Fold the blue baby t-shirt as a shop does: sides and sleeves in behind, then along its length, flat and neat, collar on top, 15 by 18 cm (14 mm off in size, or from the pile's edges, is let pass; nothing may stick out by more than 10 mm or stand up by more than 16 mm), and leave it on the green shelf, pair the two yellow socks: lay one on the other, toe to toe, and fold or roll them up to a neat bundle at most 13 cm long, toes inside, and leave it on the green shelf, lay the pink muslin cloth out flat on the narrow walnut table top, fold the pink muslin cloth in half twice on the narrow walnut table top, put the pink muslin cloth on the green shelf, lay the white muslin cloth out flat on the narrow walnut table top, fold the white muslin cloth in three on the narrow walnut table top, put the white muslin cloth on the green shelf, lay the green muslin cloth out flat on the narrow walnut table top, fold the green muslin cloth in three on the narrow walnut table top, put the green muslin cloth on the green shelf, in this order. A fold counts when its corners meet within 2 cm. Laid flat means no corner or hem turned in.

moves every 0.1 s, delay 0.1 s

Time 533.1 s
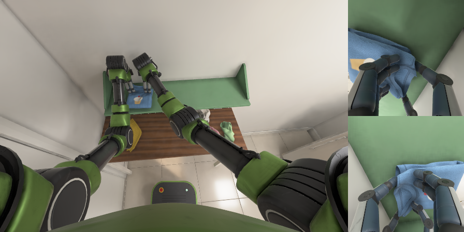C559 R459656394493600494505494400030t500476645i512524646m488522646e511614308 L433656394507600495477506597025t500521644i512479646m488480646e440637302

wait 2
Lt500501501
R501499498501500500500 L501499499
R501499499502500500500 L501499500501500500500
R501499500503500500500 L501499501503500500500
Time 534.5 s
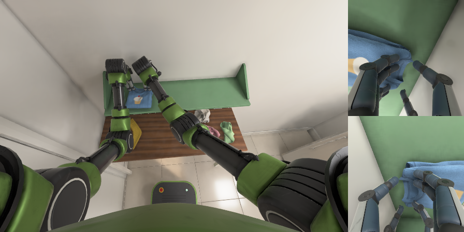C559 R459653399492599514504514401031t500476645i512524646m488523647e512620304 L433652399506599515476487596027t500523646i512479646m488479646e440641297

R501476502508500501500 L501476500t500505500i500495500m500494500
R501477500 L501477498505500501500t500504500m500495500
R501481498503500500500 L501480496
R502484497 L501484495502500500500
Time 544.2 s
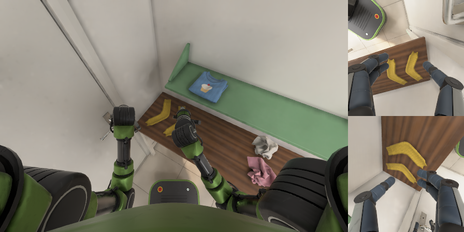C558 R508654341493588546486545412046t500468645i512531647m488531647e558657242 L443659338502599514440490580072t500545646i512456647m488456647e445657247

R501527499e499528501 L500527499e500528501
R500527499e499528501 L501527499e500528501
R500528499e500528500 L501528499e500528500
R500527499e499528501 L501527499e500528501
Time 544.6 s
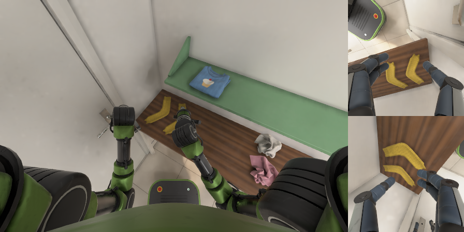C558 R509656340493588546486545412046t500468645i512531647m488531647e559659242 L444661337502599514440490580072t500545646i512456647m488456647e446659246

R500527499e499528501 L500527499e500528501
R500528499e500528500 L500527499e500528500
R500527499e500528500 L500527499e500528500
R500527499e500528500 L500527499e500528500
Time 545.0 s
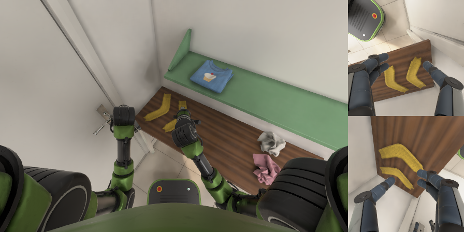C558 R509657340493588547485545412046t500468645i512531647m488531647e558660241 L444662337503599514441490580072t500545646i512456647m488456647e445660246

R500526499e499528501 L500527499e500528501
R500527499e500528500 L500527499e500528500
R500527499e500528500 L500527499e500528500
R500526499e500528500 L500526499e500528501
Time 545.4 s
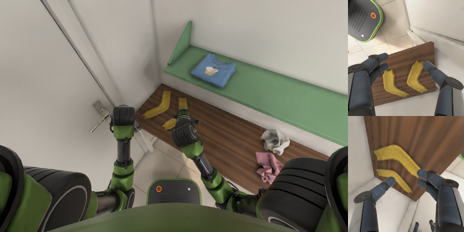C558 R507656339493588547485545412046t500468645i512531647m488531647e556659241 L442661337503599514441490580072t500545646i512456647m488456647e442660246

R501524499e498528502 L500523499e500528503
R501519499e497527503 L500519499e501526505
R500514499e498520503 L501514499e500520504
R500508499e498512502 Le500512502
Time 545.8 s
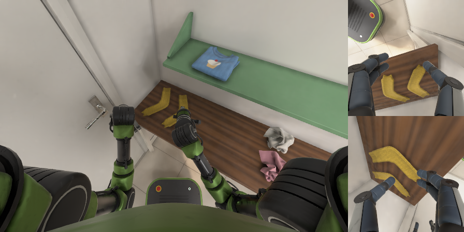C559 R504659336493588546486545412046t500468645i512531647m488531647e554663238 L439663333503599514440490580072t500545646i512456647m488456647e441663243

hold
L500501499
hold
hold
R499501502t500504500i500495500m500495500 L501500502t500494500i500506500m500506500
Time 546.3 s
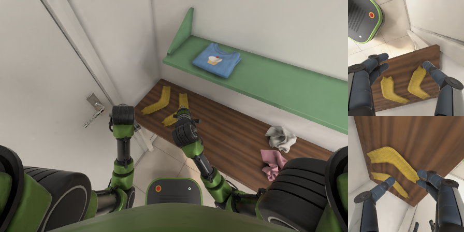C559 R510657338493588546486545412046t500468645i512531647m488531647e559661241 L445662335502599514440490580072t500545646i512456647m488456647e447661245

R497502506499500501500 L502500504t500488500i500512500m500512500
R495503513t500504500m500495500 L503500509499501500500t500488500i500512500m500512500
R493505519498500501500t500501500i500499500m500499500 L505500513t500488500i500512500m500512500
R490507526498500502500t500506499i500496499m500496499 L506501519498501500500t500496500i500503500m500503500
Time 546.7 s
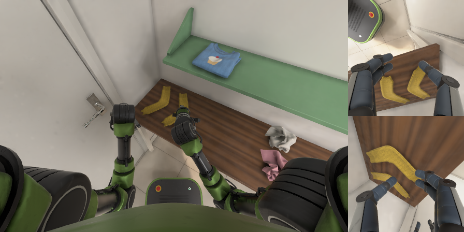C559 R508659341492589545485544411037t500472645i512526646m488527647e557661243 L445662338503599513441491580049t500533646i512467647m488467647e447661248

R487509532497499503500t500502500i500498500m500498500 L508501523498501500500t500493498i500505499m500505499
R485510539496499503500t500504499i500496499m500496499 L509502527497502500500t500496500i500503500m500503500
R484511544495499503500t500499500i500501500m500501500 L510502529497502500500t500495500i500505500m500505500
R483512547495499504500t500499501i500500501m500500501 L510503530497502500500
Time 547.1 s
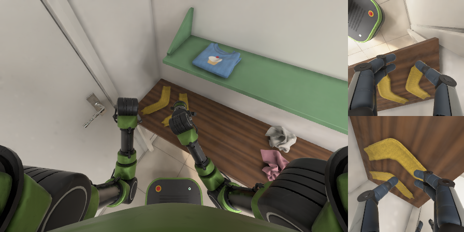C559 R504662353489590541485540409031t500475645i512524646m488524646e550661252 L448663346503599510442493581038t500527645i512472646m488472646e448660257

R483512548496499504500t500499501i500501501m500501501 L509504529497502500500t500495499i500504499m500504499
R484512549496499504500 L509505527498502500500t500487496i500510498m500510498
R484511549496500504500 L508505525498502500500t500497500i500502500m500502500
R485510549495500504500 L508506523498502500500t500503501i500499501m500499501
